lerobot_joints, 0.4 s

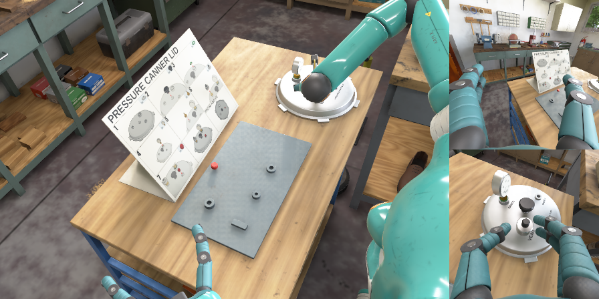R joints 124 86 -118 128 -121 103 38, 436 -462 964, 20 -78 -60, -91 -38 19, 39, tips 0 -31 145, 12 23 147, -12 27 147. L joints 26 55 41 142 74 -63 106, 451 288 1182, 88 -47 -7, -47 -88 2, 126, tips 0 75 145, 12 -74 147, -12 -74 147. Torso joints 431. Base. Camera 211 446 1709, 35 -56 -75, -88 -47 -7
{"right_j1.pos": 124.3, "right_j2.pos": 86.5, "right_j3.pos": -118.4, "right_j4.pos": 127.8, "right_j5.pos": -121.1, "right_j6.pos": 102.6, "right_j7.pos": 38.0, "right_grip.pos": 31, "right_thumb_x.pos": 0.0, "right_thumb_y.pos": -30.8, "right_thumb_z.pos": 145.4, "right_index_x.pos": 11.5, "right_index_y.pos": 22.9, "right_index_z.pos": 147.4, "right_middle_x.pos": -11.5, "right_middle_y.pos": 26.9, "right_middle_z.pos": 146.7, "left_j1.pos": 25.5, "left_j2.pos": 54.9, "left_j3.pos": 41.1, "left_j4.pos": 141.6, "left_j5.pos": 73.5, "left_j6.pos": -63.1, "left_j7.pos": 106.0, "left_grip.pos": 100, "left_thumb_x.pos": 0.0, "left_thumb_y.pos": 75.1, "left_thumb_z.pos": 145.4, "left_index_x.pos": 11.5, "left_index_y.pos": -74.1, "left_index_z.pos": 146.5, "left_middle_x.pos": -11.5, "left_middle_y.pos": -74.1, "left_middle_z.pos": 146.5, "t1.pos": 431.4, "forward.pos": 0.0, "left.pos": 0.0, "turn_left.pos": 0.0}

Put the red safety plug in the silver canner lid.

{"right_j1.pos": 128.7, "right_j2.pos": 98.3, "right_j3.pos": -108.3, "right_j4.pos": 131.9, "right_j5.pos": -113.1, "right_j6.pos": 76.6, "right_j7.pos": 36.5, "right_grip.pos": 38, "right_thumb_x.pos": 0.0, "right_thumb_y.pos": -33.2, "right_thumb_z.pos": 145.4, "right_index_x.pos": 11.5, "right_index_y.pos": 32.6, "right_index_z.pos": 146.4, "right_middle_x.pos": -11.5, "right_middle_y.pos": 32.2, "right_middle_z.pos": 146.7, "left_j1.pos": 25.3, "left_j2.pos": 54.7, "left_j3.pos": 40.8, "left_j4.pos": 141.4, "left_j5.pos": 73.4, "left_j6.pos": -63.0, "left_j7.pos": 105.7, "left_grip.pos": 100, "left_thumb_x.pos": 0.0, "left_thumb_y.pos": 75.2, "left_thumb_z.pos": 145.4, "left_index_x.pos": 11.5, "left_index_y.pos": -74.1, "left_index_z.pos": 146.5, "left_middle_x.pos": -11.5, "left_middle_y.pos": -74.1, "left_middle_z.pos": 146.5, "t1.pos": 432.6, "forward.pos": -0.1, "left.pos": 0.1, "turn_left.pos": 0.0}
